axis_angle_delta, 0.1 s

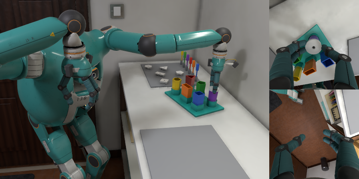R 401 -273 1068, 0 0 -100, 95 31 0, 48, tips 0 -33 145, 12 32 147, -12 33 146. L 623 319 955, 1 2 -100, 37 -93 -1, 39, tips 0 28 145, 12 -28 146, -12 -28 146. Base. Camera 922 -712 1434, -53 73 -44, 81 59 1

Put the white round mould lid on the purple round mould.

right position: 0.0 0.0 0.0; thumb: 0.0 0.0 0.0; index: 0.0 0.0 0.0; middle: 0.0 0.0 0.0
left position: 0.0 0.0 -0.1; rotation: -0.84 0.52 0.13 0.2; gripper: 4.2; thumb: 0.0 0.2 0.0; index: 0.0 -0.2 0.0; middle: 0.0 -0.3 0.0
base: 0.0 0.0 0.0
